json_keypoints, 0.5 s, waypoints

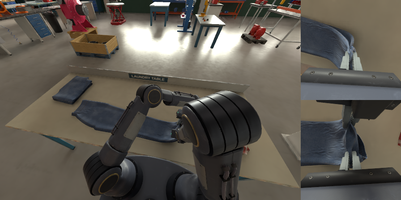R 346 -120 921, 38 -7 -92, 0 -100 7, 7. L 436 -121 918, -15 22 -96, 0 -98 -22, 8. Base. Head 11 49. Camera 50 15 1582, 64 13 -75, 20 -98 0
{"right": {"points": [301.0, -112.2, 1032.2, 346.2, -106.3, 920.4, 346.1, -133.7, 922.3]}, "left": {"points": [453.2, -147.4, 1033.4, 435.6, -135.0, 914.5, 435.6, -107.6, 920.7]}, "base": [0.0, 0.0, 0.000], "head": [0.200, 0.851]}

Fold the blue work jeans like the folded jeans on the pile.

{"right": {"points": [306.6, -58.7, 1078.8, 347.2, -65.1, 965.4, 347.0, -89.5, 969.4]}, "left": {"points": [462.8, -87.4, 1083.2, 438.1, -90.7, 965.1, 438.0, -65.3, 967.2]}, "base": [-0.1, -0.1, 0.000]}
